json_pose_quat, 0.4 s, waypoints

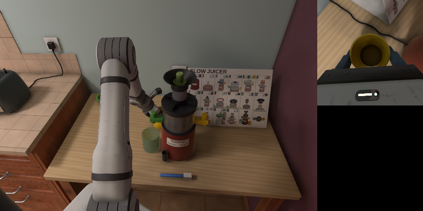R 625 219 71, 53 -24 -82, -40 -91 0, 84. Base. Camera -56 -226 816, 64 43 -64, 53 -85 -4
{"arm": {"position": [0.625, 0.219, 0.071], "rotation": [0.064, 0.932, -0.196, 0.296], "gripper": 0.084}, "base": [0.000, 0.000, 0.000]}

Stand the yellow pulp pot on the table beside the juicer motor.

{"arm": {"position": [0.627, 0.216, 0.230], "rotation": [0.062, 0.933, -0.192, 0.297], "gripper": 0.079}}
